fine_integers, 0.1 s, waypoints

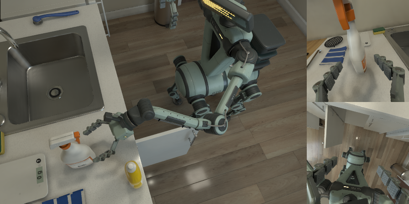R 407 20 1166, 0 0 -100, 0 -100 0, 116. L 822 429 1042, 88 13 -46, 15 -99 0, 98. Camera 687 717 1839, -14 -44 -89, -96 29 1
40671,2016,116622,-31404,-6,-36,11599,82249,42897,104222,-26125,-1959,-15925,9799

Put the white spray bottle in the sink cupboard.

40666,2012,116624,-31400,-6,-20,11600,86307,43561,103122,-26051,-1963,-15993,9800
